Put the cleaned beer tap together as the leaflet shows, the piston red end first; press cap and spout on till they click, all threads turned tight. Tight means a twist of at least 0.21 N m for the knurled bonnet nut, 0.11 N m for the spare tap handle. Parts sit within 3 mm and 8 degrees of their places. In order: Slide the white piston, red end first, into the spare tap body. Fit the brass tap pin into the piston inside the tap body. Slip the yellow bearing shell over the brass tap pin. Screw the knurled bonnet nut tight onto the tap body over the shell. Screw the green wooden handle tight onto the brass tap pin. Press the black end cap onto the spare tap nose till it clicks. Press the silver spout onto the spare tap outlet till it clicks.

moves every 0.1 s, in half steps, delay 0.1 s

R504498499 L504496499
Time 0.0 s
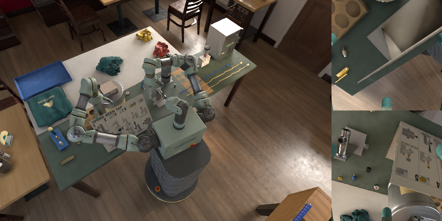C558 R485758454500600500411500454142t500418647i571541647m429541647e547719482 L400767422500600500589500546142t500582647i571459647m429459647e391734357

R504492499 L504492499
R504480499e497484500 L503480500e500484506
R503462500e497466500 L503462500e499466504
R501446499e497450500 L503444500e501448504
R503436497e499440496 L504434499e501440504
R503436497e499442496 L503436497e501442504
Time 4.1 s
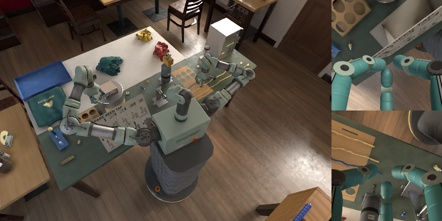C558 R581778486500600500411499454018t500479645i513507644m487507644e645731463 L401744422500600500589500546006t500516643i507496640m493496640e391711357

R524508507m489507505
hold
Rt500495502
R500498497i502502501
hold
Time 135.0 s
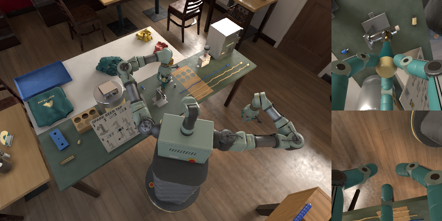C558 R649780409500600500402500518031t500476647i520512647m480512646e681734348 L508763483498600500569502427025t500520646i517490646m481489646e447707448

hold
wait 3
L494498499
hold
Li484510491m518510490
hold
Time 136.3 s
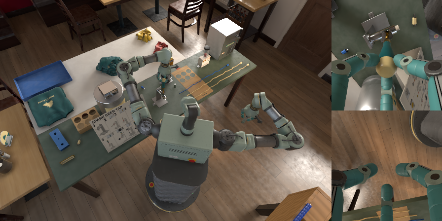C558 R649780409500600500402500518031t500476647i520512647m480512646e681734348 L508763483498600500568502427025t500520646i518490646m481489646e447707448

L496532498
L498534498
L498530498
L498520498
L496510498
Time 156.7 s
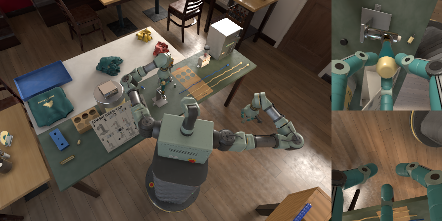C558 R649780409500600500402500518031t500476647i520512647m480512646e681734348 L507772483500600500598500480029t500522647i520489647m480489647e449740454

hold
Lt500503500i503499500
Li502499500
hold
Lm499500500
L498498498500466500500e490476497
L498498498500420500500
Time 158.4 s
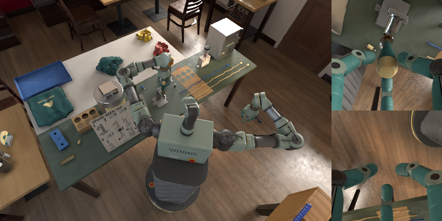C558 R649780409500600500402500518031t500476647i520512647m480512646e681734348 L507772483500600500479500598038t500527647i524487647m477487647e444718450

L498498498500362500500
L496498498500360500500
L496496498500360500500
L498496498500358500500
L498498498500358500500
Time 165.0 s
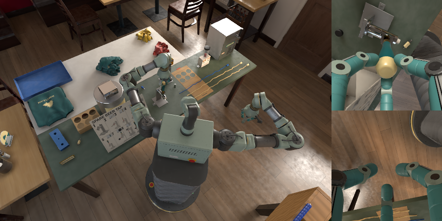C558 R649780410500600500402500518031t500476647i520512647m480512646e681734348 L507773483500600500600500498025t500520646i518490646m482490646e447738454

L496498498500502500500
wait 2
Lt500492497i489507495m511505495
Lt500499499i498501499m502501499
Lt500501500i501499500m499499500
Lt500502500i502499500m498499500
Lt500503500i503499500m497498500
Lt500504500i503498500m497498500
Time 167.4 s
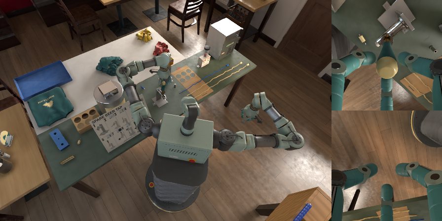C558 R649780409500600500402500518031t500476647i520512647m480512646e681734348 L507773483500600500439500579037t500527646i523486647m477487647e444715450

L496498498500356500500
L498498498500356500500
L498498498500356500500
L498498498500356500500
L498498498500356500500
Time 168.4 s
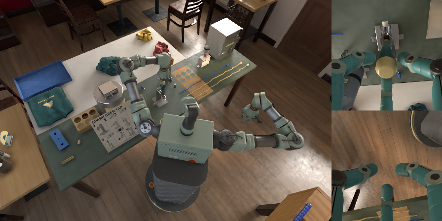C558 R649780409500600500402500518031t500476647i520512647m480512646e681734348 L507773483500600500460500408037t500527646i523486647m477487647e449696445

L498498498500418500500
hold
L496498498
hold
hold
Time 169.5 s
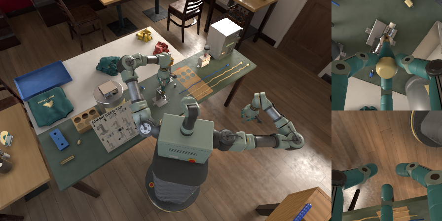C558 R649780409500600500402500518031t500476647i520512647m480512646e681734348 L507772482500600500505500400028t500522647i519489647m480489647e453691443

Lt500491495i486508492m513508493
Lt500486493i482511490m518510490
L498498498500516500500i483510491
L498496498500560500500
L498496498500602500500
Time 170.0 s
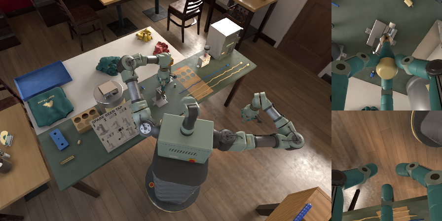C558 R649780409500600500402500518031t500476647i520512647m480512646e681734348 L507773482500600500500500400025t500521646i517490646m481490646e452691443

L496498498500630500500
L496498500500638498500
L496498498500640498500
L498496498500638500500
L498496498502638500500
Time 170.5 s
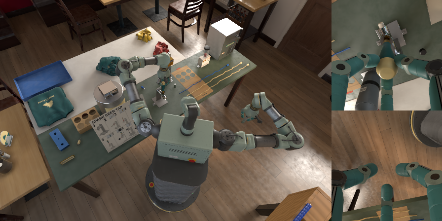C558 R649780409500600500402500518031t500476647i520512647m480512646e681734348 L507773482500600500412500452025t500521646i517490646m481490646e447703447

L498496498500638500500
L498498498500640500500
L498498498500640500500
L498498498500640500500
L498496498500638500500
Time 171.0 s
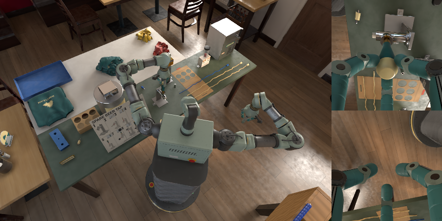C558 R649780409500600500402500518031t500476647i520512647m480512646e681734348 L507773483500600500410500543025t500521646i517490646m481490646e445711449

L498496498500638500500
L498496498500638498500
L498496498500640498500
L498496498500640500500i485510492m518508491
L498496498500640500500
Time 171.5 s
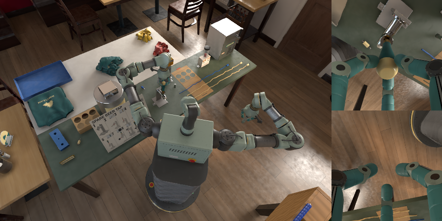C558 R649780410500600500402500518031t500476647i520512647m480512646e681734348 L507773483500600500492500600025t500520646i515488646m480492646e444721451

L498496496500640500500i488515492m521503491
L498496496500640500500i489517492m522501491
L498496498500640500500i490521491m520499492
L498498500500640500500i490524490m516498494
L496498502500622500500i491525490m511500496
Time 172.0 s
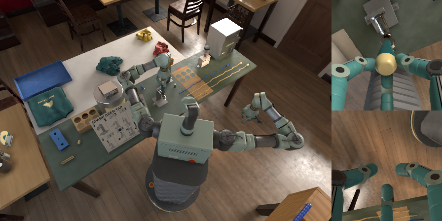C558 R649780409500600500402500518031t500476647i520512647m480512646e681734348 L507773482500600500583500556022t500522646i513483646m488492643e445731453

L496498502502580500500i493526490m506502498
Lm502503499
L500496504
Li498525492m501501500
L502496504500500500500
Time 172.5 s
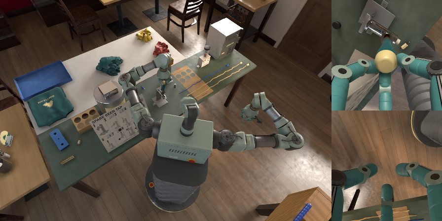C558 R649780409500600500402500518031t500476647i520512647m480512646e681734348 L506773482500600500599500514018t500522646i508484645m492492642e446736453

hold
Lt500485493m501502499
Lt500491496i497514496m500501499
Lt500498500i500503500m501500500
Lt500501500i501500500m499499500
Lt500503500i503500500m498499500
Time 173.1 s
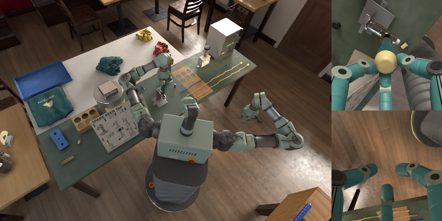C558 R649780409500600500402500518031t500476647i520512647m480512646e681734348 L507773482500600499599500514020t500522646i507482644m490492643e447736453

Lt500504500i505500500m497499500
hold
Lt500501500i504502500
Lt500498500
Li502503500
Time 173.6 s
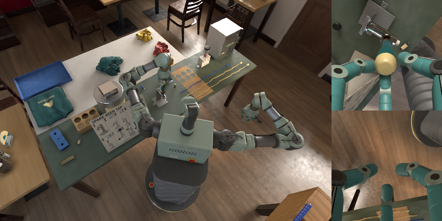C558 R649780409500600500402500518031t500476647i520512647m480512646e681734348 L507773483500600500599500514028t500526646i513480645m487489644e447736453

Lm501500499
hold
hold
Lt500496500i507507501m493499503
hold
Lt500500499i505506501
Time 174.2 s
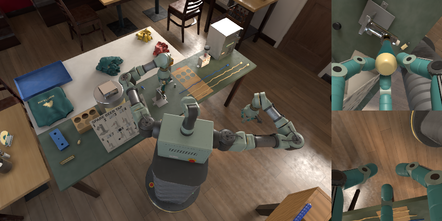C558 R649780409500600500402500518031t500476647i520512647m480512646e681734348 L507773483500600500599500514028t500523647i517483646m484489644e447736453

Lt500498499i494505498m503502499
Lt500494497i490507496m509505496
Lt500492498i490507496m510506496
L496498498500492500500t500495498i493505497m507504497
L496498498500474500500e500486500
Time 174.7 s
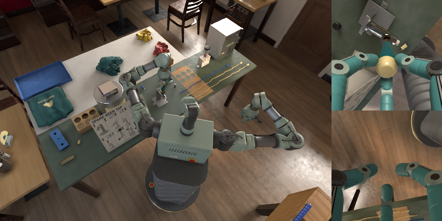C558 R649780409500600500402500518031t500476647i520512647m480512646e681734348 L507773483500600500599500515026t500521646i518489646m482490645e447736453

L496498498500462500500t500495498
L498498498500470500500
L498498498
hold
hold
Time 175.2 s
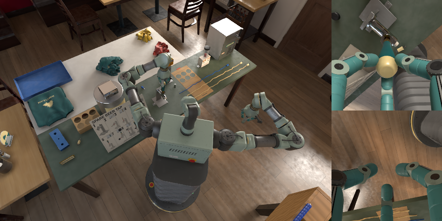C558 R649780409500600500402500518031t500476647i520512647m480512646e681733348 L507773483500600500595500532026t500522646i518489646m482490645e446733453

Le502490500
Le498474498
Le493454493
Le491446491
Le497442492
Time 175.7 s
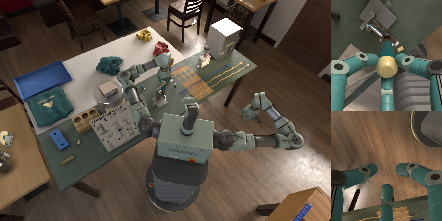C558 R649780409500600500402500518031t500476647i520512647m480512646e681734348 L507773483500600500595500532026t500522646i518489646m482490645e445729452

Le497442490
Le503442490
Le503442488
Le508438487
Le514436488
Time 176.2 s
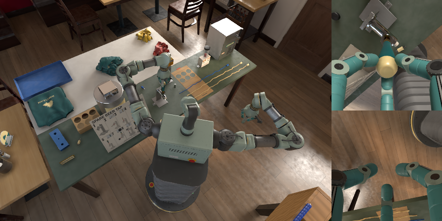C558 R649780409500600500402500518031t500476647i520512647m480512646e681734348 L507773483500600500595500532026t500522646i518489646m482490645e444716450

Le516436486
Le518440486
hold
hold
hold
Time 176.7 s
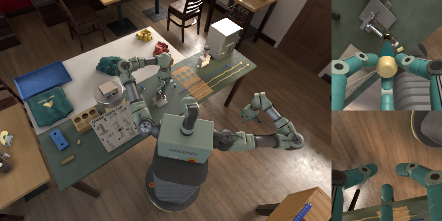C558 R649780409500600500402500518031t500476647i520512647m480512646e681734348 L507773483500600500595500532026t500522646i518489646m482490645e447702447

hold
Lt500496498i495503498m505502498
Lt500499500i498501500m501501500
Lt500501500i501500500m499500500
Lt500502500i502499500m498499500
Lt500504500i503498500m497498500
Lt500505500i504498500m496497500
Lt500505500i505497500m495497500
Lt500504500m496497500
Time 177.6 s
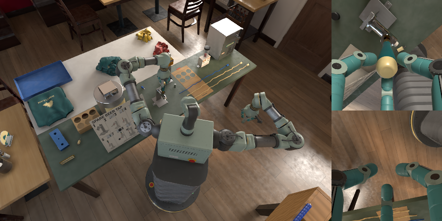C558 R649780409500600500402500518031t500476647i520512647m480512646e681734348 L507773483500600500595500532036t500527646i522487646m478488646e447702447

Li503499501m497498501
hold
L498494498
L498486498i501500500
L496474498
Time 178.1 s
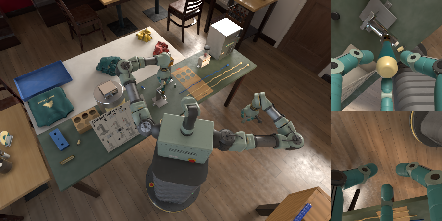C558 R649780409500600500402500518031t500476647i520512647m480512646e681734348 L507772483500600500595500532044t500530646i526485647m474485647e447702447

L496456500500498500500e498494496
L492448501500494500500e493498495
L479464506500482500500e488508499
L465494510500470500500e482514498
L450538516500456500500
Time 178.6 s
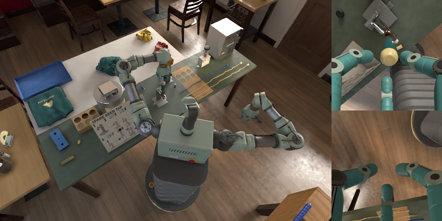C558 R649780409500600500402500518031t500476647i520512647m480512646e681734348 L504765484500600500592500540044t500530646i527485647m474485647e445701445

L437574523500446500500
L429596524500438500500
L426606525500436500500
L426606525502434500500
L426608525502434500500e472554499
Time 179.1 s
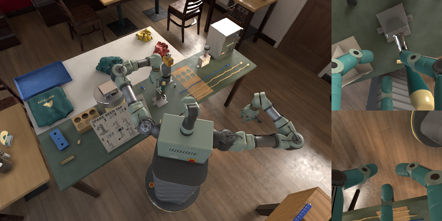C558 R649780410500600500402500518031t500476647i520512647m480512646e681734348 L490785489500600499565501576044t500530646i527485647m474485647e437712445

L426606525502434500500e478550499
L426608527500434500500
L426608527500434500500
L426608525500434500500
L428606526502436500500
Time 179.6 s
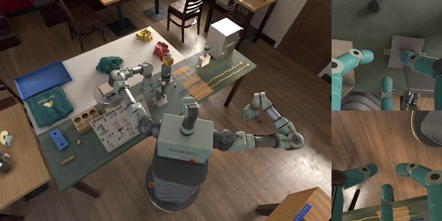C558 R649780409500600500402500518031t500476647i520512647m480512646e681734348 L476806495500600499525501597044t500530646i527485647m474485647e433722445

L428606526502436500500
L433600524502440500500e509554509
Re499500508 L439588521502446500500e507558507
L456564517502458500500e506552503
L469542508502472500500e502548502
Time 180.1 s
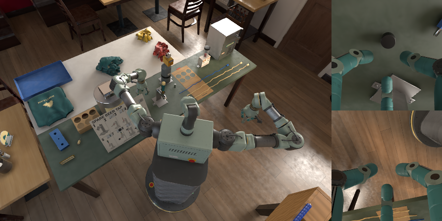C558 R649780410500600500402500518031t500476647i520512647m480512646e681734348 L460830501500600500477500597044t500530646i527485647m474485647e432737446

L483520504502486500500e504526502
hold
hold
L500496498500500500500
hold
hold
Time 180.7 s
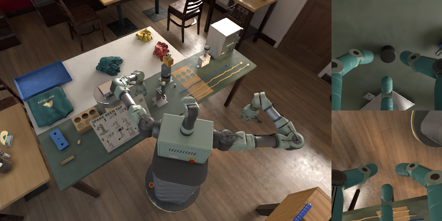C558 R649780409500600500402500518031t500476647i520512647m480512646e681734348 L458833502500600500470500595044t500530646i527485647m474485647e432740445

L500506500
L500518500
L502534502
L500544502
L502540500
L500530498
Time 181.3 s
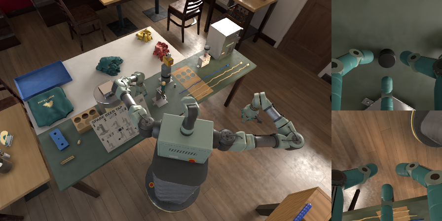C558 R649780409500600500402500518031t500476647i520512647m480512646e681734348 L459839503500600500470500596044t500530646i527485647m474485647e435745447

L500514498
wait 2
L498498498
hold
Lt500497501i496502500m504502500
Lt500496501i495502500m505503500
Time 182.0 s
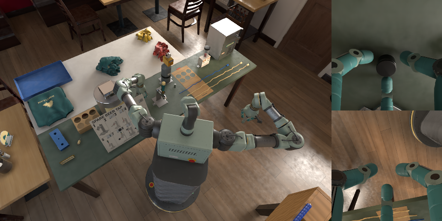C558 R649780409500600500402500518031t500476647i520512647m480512646e681734348 L459842503500600500470500596044t500530646i527485647m474485647e435747447

Lt500496500i495502500
Lt500494500i495503500m505503500
Lt500494500i495503500m505503500
Lt500495500i495503500m505503500
Lt500495500i495503500m505503500
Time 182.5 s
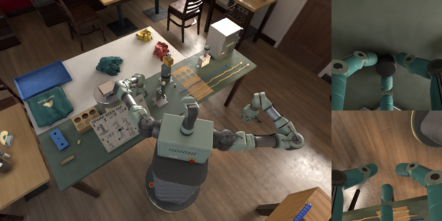C558 R649780409500600500402500518031t500476647i520512647m480512646e681734348 L459842503500600500470500596029t500523647i520488647m481489647e435747447

Lt500499499i498501499m502501499
Lt500488494i484509491m516509491
Lt500477487i471517480m529516480
L500496498t500469481i464521470m536521470
L500490498t500471482i465521471m536520471
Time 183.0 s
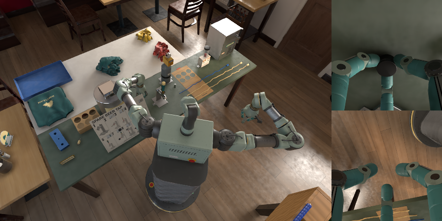C558 R649780409500600500402500518031t500476647i520512647m480512646e681734348 L459842503500600500470500596022t500519646i517490646m483491646e435747447

L500478496
L503456494i466521472
L507434489
L515412480e479442491
L524396469e477430487
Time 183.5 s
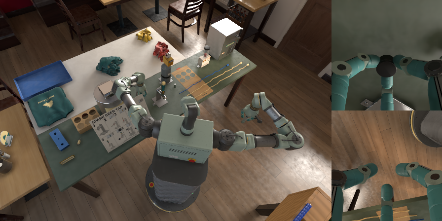C558 R649780410500600500402500518031t500476647i520512647m480512646e681734348 L459836502500600500470500596021t500518645i516490646m484491646e433743446

L531386459e476426483
L538378454e480422481
L540378452
L540378450
L540376450
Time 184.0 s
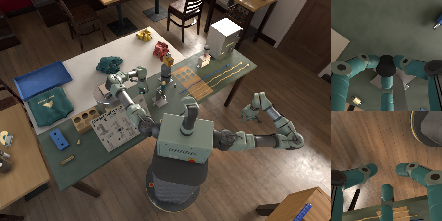C558 R649780409500600500402500518031t500476647i520512647m480512646e681734348 L467810493500600501470499596021t500518645i516490646m484491646e426723440

L540378450
L542382451
L547392447e510430485
L558412439
L567436430
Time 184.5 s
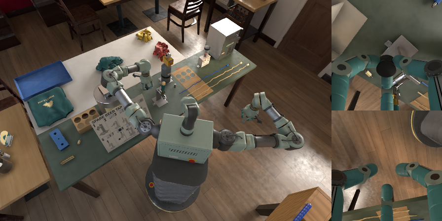C558 R649780409500600500402500518031t500476647i520512647m480512646e681734348 L477784482500600501470499595021t500518645i516490646m484491646e426708435

L574462422t500472483i467522472m536519470
L574482424
L560494437
L542498457
L521498476
